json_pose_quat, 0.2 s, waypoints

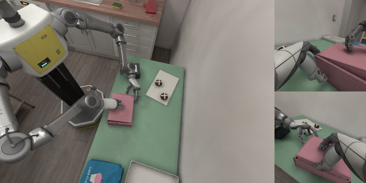R 552 37 115, -13 32 -94, 89 45 3, 55, tips 13 14 134, 24 83 135, 6 88 135, -11 92 131. L 613 160 53, 10 -69 -71, -96 11 -25, 79, tips 11 -3 134, 26 -98 136, 7 -99 135, -11 -44 71. Base. Camera 829 -201 976, -19 41 -89, 85 52 6
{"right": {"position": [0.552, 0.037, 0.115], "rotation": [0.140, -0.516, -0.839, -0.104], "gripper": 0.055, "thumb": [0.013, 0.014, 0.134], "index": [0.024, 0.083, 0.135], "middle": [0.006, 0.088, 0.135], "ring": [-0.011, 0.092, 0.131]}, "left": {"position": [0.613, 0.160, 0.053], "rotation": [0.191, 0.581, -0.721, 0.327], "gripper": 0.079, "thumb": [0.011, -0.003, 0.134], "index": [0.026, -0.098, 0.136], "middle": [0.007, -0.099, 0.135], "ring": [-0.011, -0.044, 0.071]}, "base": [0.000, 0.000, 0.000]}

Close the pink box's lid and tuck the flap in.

{"right": {"position": [0.554, 0.038, 0.109], "rotation": [0.185, -0.528, -0.828, -0.036], "gripper": 0.046, "thumb": [0.013, 0.021, 0.134], "middle": [0.006, 0.086, 0.135], "ring": [-0.011, 0.090, 0.131]}, "left": {"position": [0.612, 0.159, 0.052], "rotation": [0.192, 0.580, -0.722, 0.325], "gripper": 0.076, "thumb": [0.010, -0.003, 0.134], "index": [0.026, -0.092, 0.136], "middle": [0.007, -0.099, 0.136]}}
